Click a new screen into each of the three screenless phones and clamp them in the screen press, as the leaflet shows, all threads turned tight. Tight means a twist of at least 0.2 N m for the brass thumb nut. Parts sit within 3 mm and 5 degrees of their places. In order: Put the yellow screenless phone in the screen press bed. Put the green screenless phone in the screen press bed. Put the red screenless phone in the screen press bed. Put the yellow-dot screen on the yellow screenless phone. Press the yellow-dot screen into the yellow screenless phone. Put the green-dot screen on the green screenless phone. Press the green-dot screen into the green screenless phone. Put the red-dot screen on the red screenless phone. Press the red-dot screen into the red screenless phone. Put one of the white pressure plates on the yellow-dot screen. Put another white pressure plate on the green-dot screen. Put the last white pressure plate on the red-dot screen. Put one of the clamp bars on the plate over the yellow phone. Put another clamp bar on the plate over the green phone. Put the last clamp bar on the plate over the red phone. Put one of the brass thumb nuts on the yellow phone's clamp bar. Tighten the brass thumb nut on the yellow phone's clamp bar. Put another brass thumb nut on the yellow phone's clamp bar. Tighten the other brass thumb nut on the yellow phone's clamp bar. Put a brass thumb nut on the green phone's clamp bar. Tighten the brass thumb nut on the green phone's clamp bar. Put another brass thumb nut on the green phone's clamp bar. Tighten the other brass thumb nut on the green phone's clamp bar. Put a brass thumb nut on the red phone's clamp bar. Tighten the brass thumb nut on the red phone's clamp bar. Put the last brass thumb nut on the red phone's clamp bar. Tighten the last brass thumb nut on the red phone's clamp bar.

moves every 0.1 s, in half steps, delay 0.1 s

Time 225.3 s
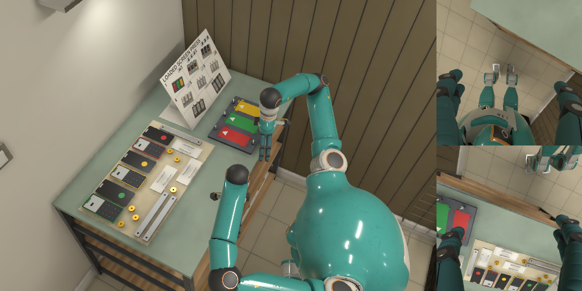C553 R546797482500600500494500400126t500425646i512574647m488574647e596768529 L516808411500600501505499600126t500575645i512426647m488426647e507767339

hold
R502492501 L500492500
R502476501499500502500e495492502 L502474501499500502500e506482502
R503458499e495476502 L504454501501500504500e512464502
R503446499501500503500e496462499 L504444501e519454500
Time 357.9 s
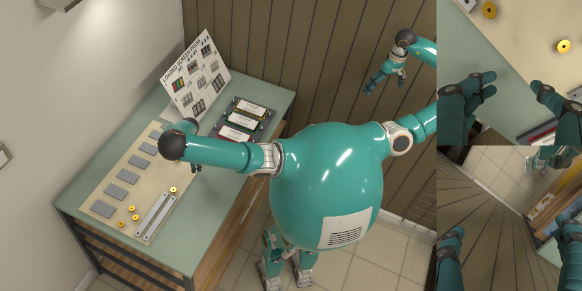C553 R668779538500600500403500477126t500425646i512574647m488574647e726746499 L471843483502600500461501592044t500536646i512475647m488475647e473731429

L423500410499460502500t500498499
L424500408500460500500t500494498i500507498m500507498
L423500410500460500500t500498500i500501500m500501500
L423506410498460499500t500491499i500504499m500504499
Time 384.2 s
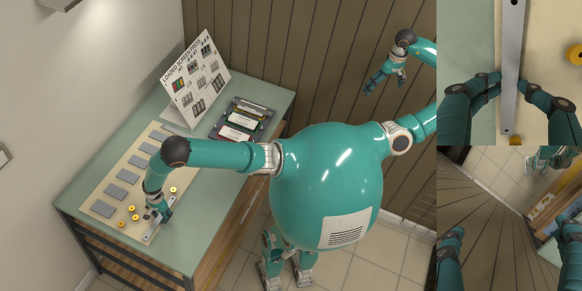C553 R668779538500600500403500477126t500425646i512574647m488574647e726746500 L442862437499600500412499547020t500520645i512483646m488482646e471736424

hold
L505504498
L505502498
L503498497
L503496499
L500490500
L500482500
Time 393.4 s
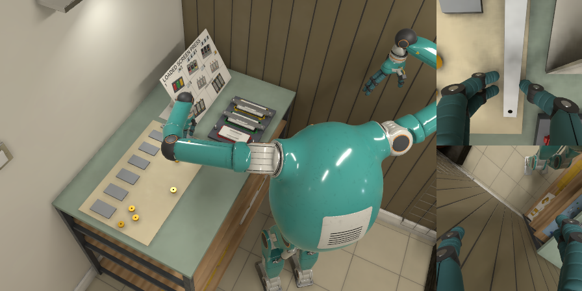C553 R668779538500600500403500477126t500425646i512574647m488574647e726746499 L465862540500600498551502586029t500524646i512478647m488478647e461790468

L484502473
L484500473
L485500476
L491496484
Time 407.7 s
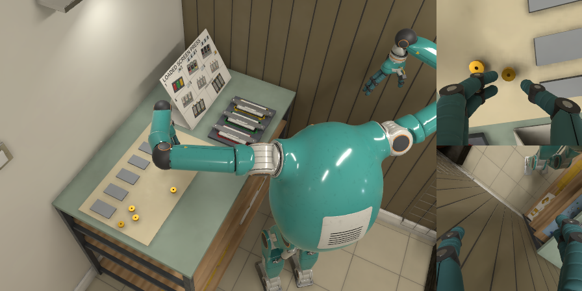C553 R668779538500600500403500477126t500425646i512574647m488574647e726746499 L446856522500600500426500567032t500525646i512476647m488476647e457779450

L500524500500500500500
L500520500
L500520500
L500516500
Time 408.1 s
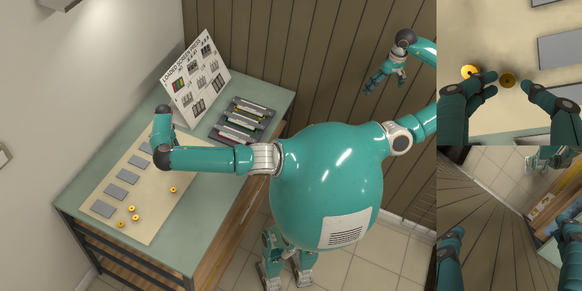C553 R668779538500600500403500477126t500425646i512574647m488574647e726746499 L446861522500600500426500567032t500525646i512476647m488476647e457781451

L500510500
hold
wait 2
Lt500495500i500505500m500505500
hold
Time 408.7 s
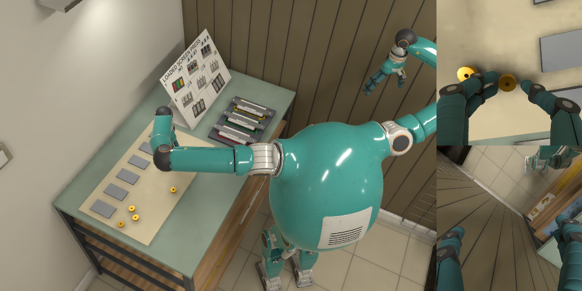C553 R668779538500600500403500477126t500425646i512574647m488574647e726746499 L446862522500600500426500567032t500525646i512476647m488476647e457782451

Lt500495500i500505500m500505500
Lt500495500i500506500m500505500
Lt500495500i500506500m500505500
Lt500495500i500501500m500505500
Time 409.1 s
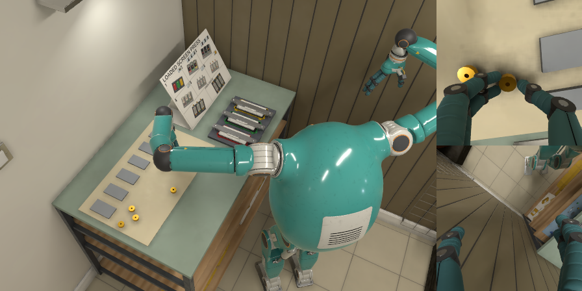C553 R668779538500600500403500477126t500425646i512574647m488574647e726746499 L446862522500600500426500567020t500519646i512482647m488482647e457782451

Lt500499500i500502499m500501500
Lt500496498i500505498m500502499
Lt500493497i500508497m500505498
Li500507498
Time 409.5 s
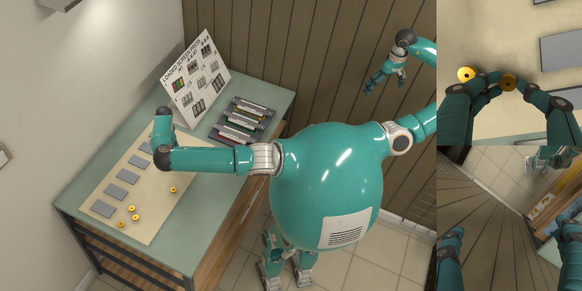C553 R668779538500600500403500477126t500425646i512574647m488574647e726746499 L446862522500600500426500567018t500518646i512482647m488483647e457782451

hold
hold
L500472500
L504442501
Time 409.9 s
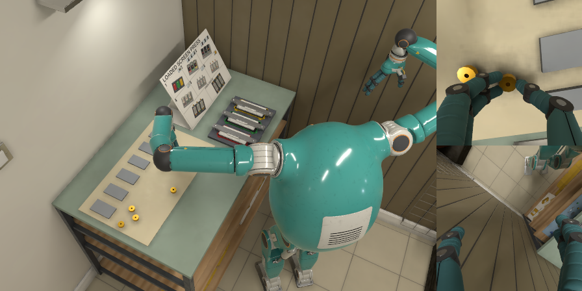C553 R667779538500600500403500477126t500425646i512574647m488574647e726746499 L446862521500600500426500567017t500518646i512483647m488484647e457781451

L522418503500492500500
L548416502500482500500
L583442506500466500500
L613476510498450499500t500492497i500507498m500505498
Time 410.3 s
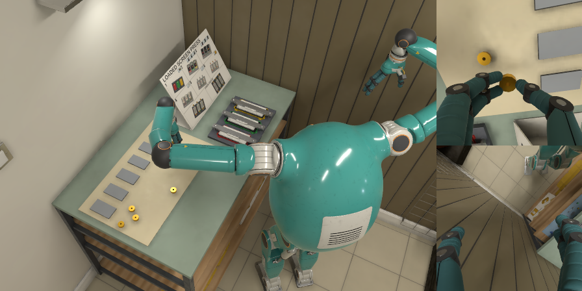C553 R667779538500600500403500477126t500425646i512574647m488574647e726746499 L453845522499600501419499559017t500518646i512483647m488484647e457772449

L625494518498442499500t500491497i500508498m500506498
L622494528500440500500
L618494545500438500500i500509497
L606494567500440500500e520552596
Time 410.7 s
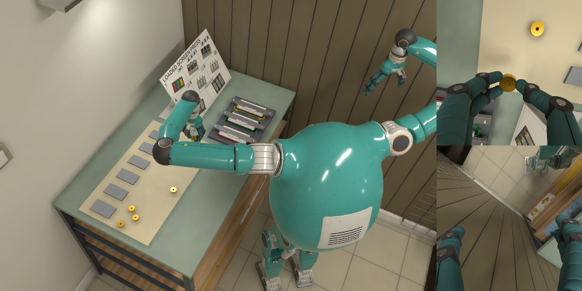C553 R667779538500600500403500477126t500425646i512574647m488574647e726746499 L480843527499600500402499520017t500517645i512483647m488484646e458780459

L590496589501440498500
L572498603499440497500
L560500614499438497500
L552500620500440500500
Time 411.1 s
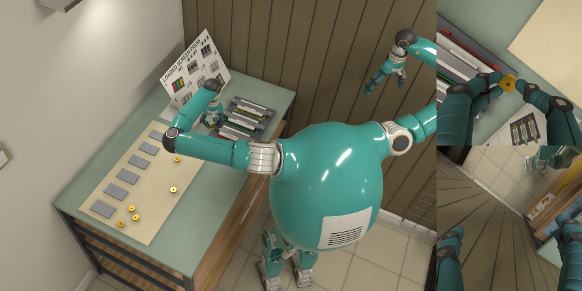C553 R667779538500600500403500477126t500425646i512574647m488574647e726746500 L498842548501600499403501475017t500517646i512483647m488484646e467790484

L549500621502440501500
L547500620502440501500
L546502618502442501500
L544504611502448501500
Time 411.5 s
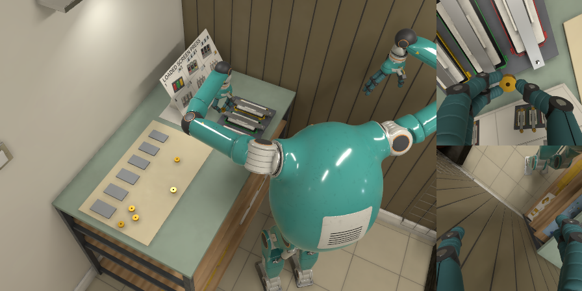C553 R667779538500600500403500477126t500425646i512574647m488574647e726746500 L509842574501600499424500435017t500517646i512483647m488484646e486792507

L538508598502458501500
L530510583502468501500
L524512565502476501500
L517512548502482501500
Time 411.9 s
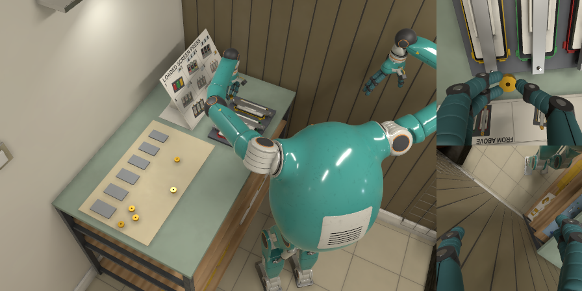C553 R668779538500600500403500477126t500425646i512574647m488574647e726746500 L517844594501600499446500416017t500517646i512483647m488484646e507787522

L505508527
hold
L497500501
hold
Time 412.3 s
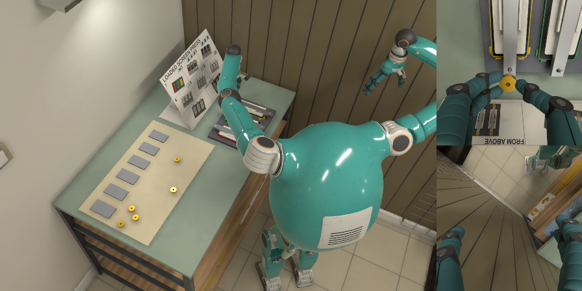C553 R668779538500600500403500477126t500425646i512574647m488574647e726746500 L518845599501600500451500413017t500517646i512483647m488484646e513786524

L500502500502498501500
L502510494502490501500
L505520491502482501500
L505526493
